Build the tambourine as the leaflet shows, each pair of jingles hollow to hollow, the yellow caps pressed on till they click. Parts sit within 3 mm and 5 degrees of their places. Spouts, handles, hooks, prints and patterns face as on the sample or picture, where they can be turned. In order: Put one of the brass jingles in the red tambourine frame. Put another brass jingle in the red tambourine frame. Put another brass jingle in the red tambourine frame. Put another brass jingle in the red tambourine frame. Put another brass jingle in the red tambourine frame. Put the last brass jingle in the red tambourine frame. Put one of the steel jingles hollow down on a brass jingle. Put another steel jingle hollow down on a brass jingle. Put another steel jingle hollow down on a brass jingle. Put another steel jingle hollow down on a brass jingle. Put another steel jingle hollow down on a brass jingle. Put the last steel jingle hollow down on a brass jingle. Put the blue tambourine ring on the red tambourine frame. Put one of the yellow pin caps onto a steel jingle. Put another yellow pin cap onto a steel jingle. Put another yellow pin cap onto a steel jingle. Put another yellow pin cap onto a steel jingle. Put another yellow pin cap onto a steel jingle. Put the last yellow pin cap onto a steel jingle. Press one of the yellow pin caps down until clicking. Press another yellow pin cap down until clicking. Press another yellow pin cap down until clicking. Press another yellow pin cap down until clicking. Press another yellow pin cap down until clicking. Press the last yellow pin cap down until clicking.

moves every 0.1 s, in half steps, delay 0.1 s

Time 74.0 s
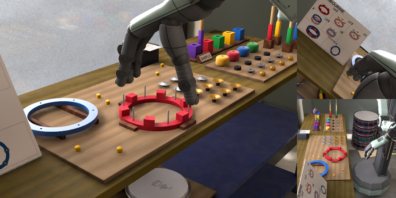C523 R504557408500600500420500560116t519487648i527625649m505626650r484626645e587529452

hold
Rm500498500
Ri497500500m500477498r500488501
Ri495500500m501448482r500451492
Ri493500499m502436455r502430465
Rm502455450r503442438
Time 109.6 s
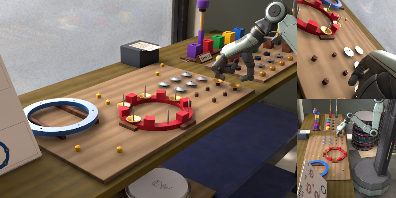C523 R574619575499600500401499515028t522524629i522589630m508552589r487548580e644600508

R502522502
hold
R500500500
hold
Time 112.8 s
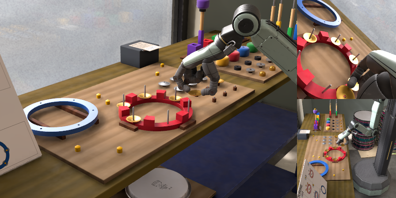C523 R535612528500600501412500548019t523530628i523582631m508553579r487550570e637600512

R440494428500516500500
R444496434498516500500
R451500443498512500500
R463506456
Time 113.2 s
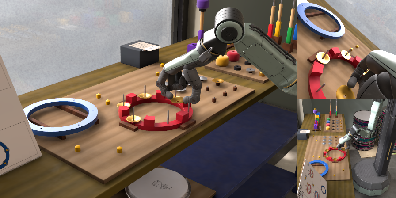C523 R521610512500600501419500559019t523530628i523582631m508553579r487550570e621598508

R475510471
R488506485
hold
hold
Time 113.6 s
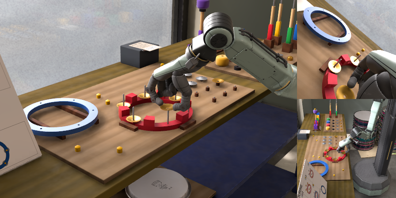C523 R515612505500600500420500560019t523530628i523582631m508553579r487550570e616596506

hold
R502508502
R502516502
R502530500
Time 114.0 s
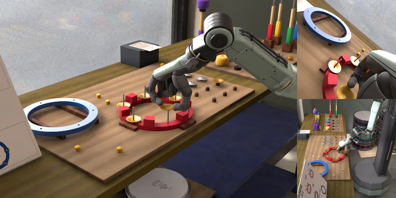C523 R516613505500600500420500560019t523530628i523582631m508553579r487550570e616596506

R502542500t499502500i501495498
R500544500
R500534500
R500518500
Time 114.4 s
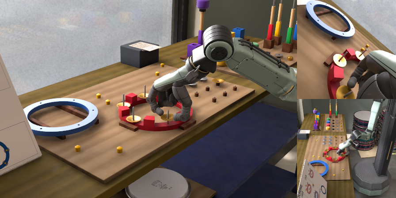C523 R516621505500600500420500560020t522529629i523582630m508553579r487550570e620597507

hold
hold
R500500500t500502499i501497499
R500502500t500501500i500499500
Rt500499500i500501500
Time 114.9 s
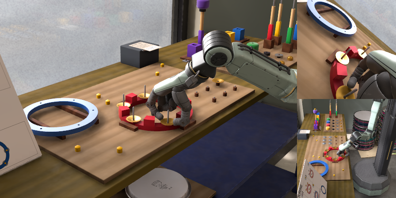C523 R516623505500600500420500560020t522529629i523582630m508553579r487550570e621597507

hold
Rt500499500i500501500
R500496500t500498500i499503500m500500502r500500502
R500480500t500495500i499506500m500499506r500499505
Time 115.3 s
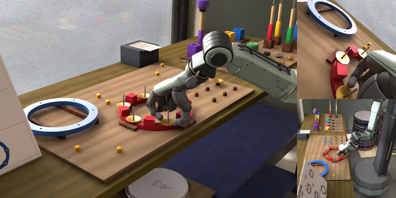C523 R516623505500600500420500560021t522528629i523583630m508553579r487550570e621597507

R502458504t500496499m500500507r500499507
R512440519m500500506r500499506
R522436538m500500504r500499505
R535458562m500499503
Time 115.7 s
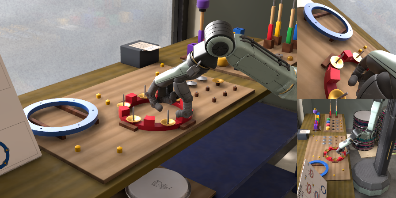C523 R517615507500600500420500560028t522524629i522588630m508553586r487549576e619597507

R546488583500498500500
R552506591m500500501
R552512591502498500500
R550512589502498500500
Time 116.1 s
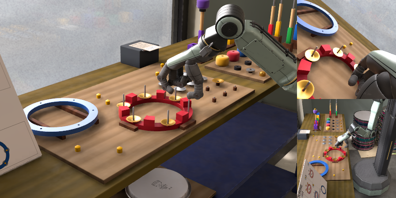C523 R526610523500600499420500559028t522524628i522589630m508552589r487548579e626599511

R550512589
R552512591500498500500
R552514591
R550512589502498500500
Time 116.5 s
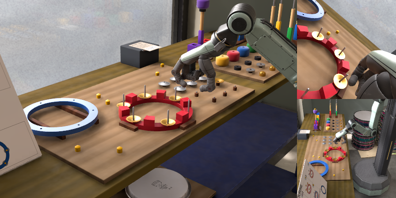C523 R538613543499600499418500558028t522524628i522589630m508552589r487548579e637600513

R550512589
R550512589502498498500
R550514589
R550514589502498500500
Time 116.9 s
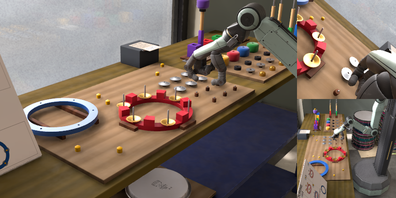C523 R549616563500600499417500556028t522524628i522589630m508552589r487548579e642600512

R550514587502498500500
R547516581502498500500
R540522570
R523528542
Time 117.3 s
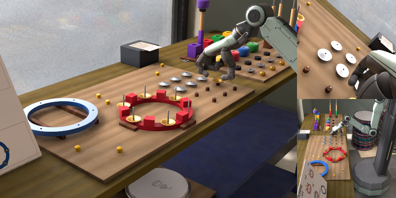C523 R560619582499600500416500555028t522524628i522589630m508552589r487548579e641600513

R508530515
R502520502
R500506498
hold
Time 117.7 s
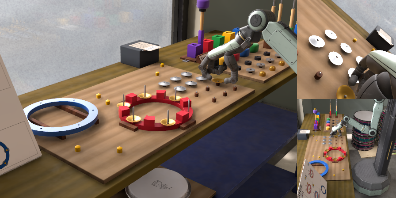C523 R564624588500600500416500555028t522524628i522589630m508552589r487548579e641600513

hold
Rt500502500i500498500
Rt500505500i500495500
hold
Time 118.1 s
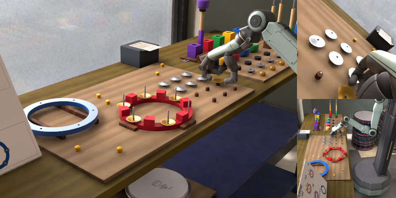C523 R563624588500600500416500555027t522525628i522588630m508552589r487548579e641600513

Rt500504500i500495500
Rt500501500i500498500
Ri500498499
Rt501501499i501497498m500500496r500500497
R500496500r500500496
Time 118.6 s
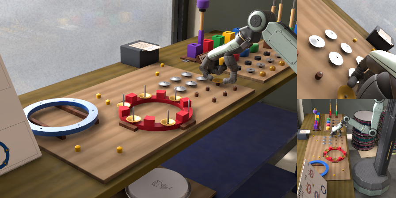C523 R563624588500600500416500555022t522528629i523583630m508552589r487548579e641600513

R500486500t500503499i500496499m500500496
R498470496i500497500m500500496r500500497
R492460487m500500496r500500497
R479464458500492500500t500503499i501496499m500500496r500500497
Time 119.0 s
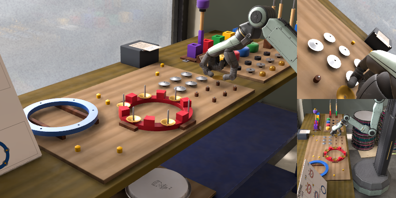C523 R563620587500600501416499555020t522529628i523582630m508553583r487548574e640600514

R466474429500484500500m500500497r500501497
R456482412500476500500m500501497
R453488405498474500500
R451490403498474500500r500502499
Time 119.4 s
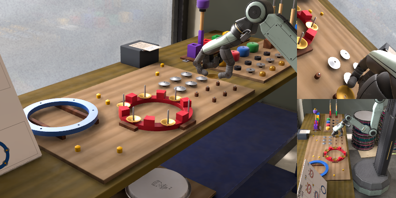C523 R555614571500600501410499543020t522529629i523583630m508553579r487549571e640600513

R451490403498474500500
R451490401498474500500
R451490403498474500500
R451490407498474500500
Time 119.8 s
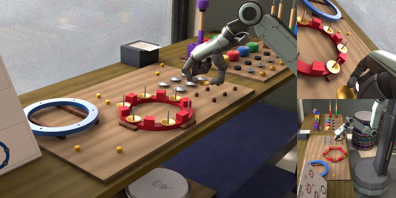C523 R544612549500600501403500525020t523529629i523583630m508554578r487551570e640600512

R454490413498472500500
R461494424498474502500
R466498433498478502500
R471504443
